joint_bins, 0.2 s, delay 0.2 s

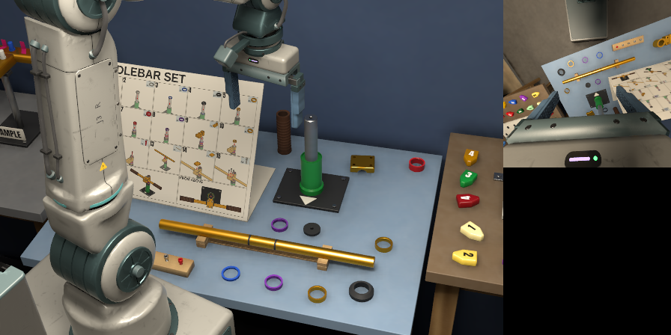R joints 4 1 -2 117 0 62 -6, 428 -39 1181, 0 0 -100, 0 100 0, 110. Torso joints 607. Base. Camera -405 -581 1860, 64 44 -63, 53 -85 -6

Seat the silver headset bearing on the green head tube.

128 127 128 129 128 128 128 255 128 145 129 143
